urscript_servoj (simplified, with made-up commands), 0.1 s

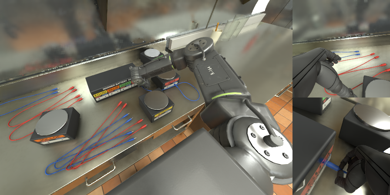R joints 94 39 -125 89 64 -69 162, 585 -274 21, 36 22 -91, -2 -97 -24, 0, tips 14 32 90, 16 45 92, 6 36 55, -8 33 50, -17 33 45. L joints 114 80 -116 103 85 -37 57, 559 361 212, 21 -50 -84, -94 -34 -3, 81, tips 13 10 103, 18 -89 104, 3 -90 105, -11 -90 102, -24 -88 86. Torso joints 788. Base. Head -30 51. Camera 115 -38 552, 54 -32 -78, -51 -86 0
right: servoj([1.6488, 0.6787, -2.1746, 1.5616, 1.1113, -1.2106, 2.8342])
right: rq_move(255)
right: set_thumb([0.014, 0.032, 0.090])
right: set_index([0.016, 0.045, 0.092])
right: set_middle([0.006, 0.036, 0.055])
right: set_ring([-0.008, 0.033, 0.050])
right: set_little([-0.017, 0.033, 0.045])
left: servoj([1.9842, 1.3940, -2.0299, 1.7941, 1.4871, -0.6535, 0.9875])
left: rq_move(0)
left: set_thumb([0.013, 0.010, 0.103])
left: set_index([0.018, -0.089, 0.104])
left: set_middle([0.003, -0.090, 0.105])
left: set_ring([-0.011, -0.090, 0.102])
left: set_little([-0.024, -0.088, 0.086])
set_torso([0.788])
set_base([0.000, 0.000, 0.0000])
set_head([-0.5303, 0.8941])

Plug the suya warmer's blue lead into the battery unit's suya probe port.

right: servoj([1.6523, 0.6902, -2.1746, 1.5870, 1.0978, -1.2163, 2.8476])
right: set_thumb([0.016, 0.040, 0.086])
right: set_index([0.018, 0.035, 0.086])
right: set_middle([0.006, 0.036, 0.054])
right: set_ring([-0.008, 0.033, 0.049])
right: set_little([-0.017, 0.034, 0.043])
left: servoj([1.9838, 1.3936, -2.0300, 1.7929, 1.4879, -0.6531, 0.9865])
set_base([0.000, 0.000, 0.0008])
